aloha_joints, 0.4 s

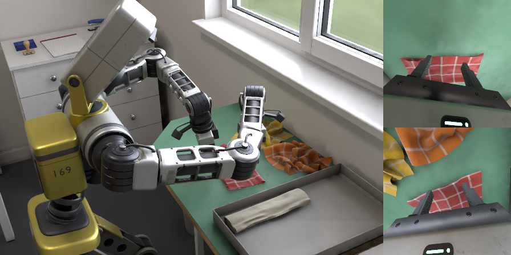R joints 80 13 -75 69 -102 98 67, 520 -44 56, -2 3 -100, -22 -98 -2, 71. L joints 95 16 -98 107 84 -84 75, 389 7 52, 15 3 -99, 27 96 6, 72. Torso joints 301. Base. Camera -151 -1078 875, 35 79 -50, 90 -44 -5
[1.655, 0.286, -1.712, 1.871, 1.467, -1.462, 1.312, 0.66, 1.392, 0.225, -1.304, 1.213, -1.788, 1.707, 1.169, 0.65, 0.301, 0.000, 0.000, 0.000]

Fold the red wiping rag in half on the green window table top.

[1.600, 0.266, -1.698, 1.760, 1.481, -1.443, 1.465, 0.70, 1.391, 0.080, -1.342, 1.023, -1.771, 1.707, 0.950, 0.70, 0.301, 0.000, 0.000, 0.000]
